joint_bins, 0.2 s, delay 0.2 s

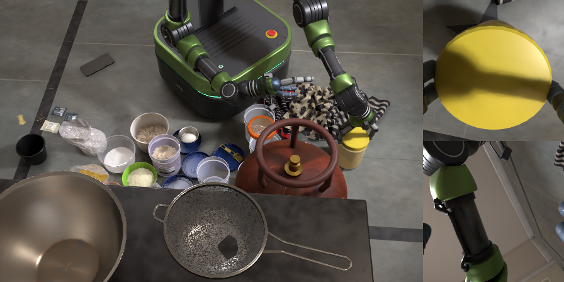R joints 4 -18 107 122 -52 96, 483 -52 365, 47 86 -20, -47 5 -88, 124, tips 0 -71 145, 12 70 146, -12 70 147. L joints -20 40 36 -39 -69 -94, 677 66 152, -2 -3 -100, 59 81 -4, 97, tips 0 57 145, 12 -58 146, -12 -57 146. Torso joints 16. Camera 1228 -1002 1708, -47 35 -81, 64 77 -4

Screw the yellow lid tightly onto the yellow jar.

128 128 128 128 128 128 251 128 128 128 128 128 128 128 128 128 128 131 119 127 132 132 166 128 130 128 128 126 128 128 126 128 128
